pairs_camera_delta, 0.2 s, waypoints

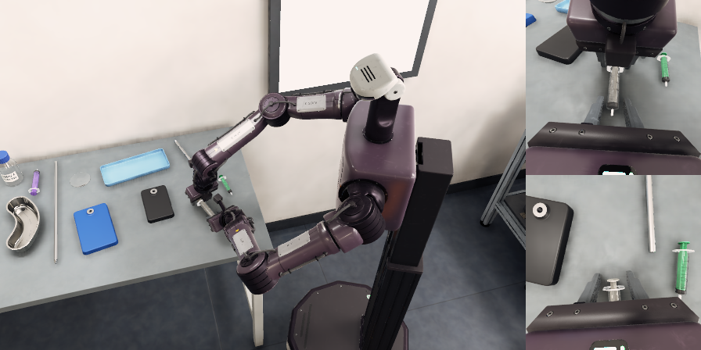R -238 90 1926, -20 42 88, 81 -44 40, 47. L -176 150 1868, -45 -1 89, 80 -44 40, 35. Base. Camera 1495, -1 -68 -74

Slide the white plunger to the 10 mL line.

R: position x=+0 y=+1 z=+2 rotation rx=+0.0 ry=-0.1 rz=+0.1 | L: position x=-1 y=+1 z=+2 grip=-33
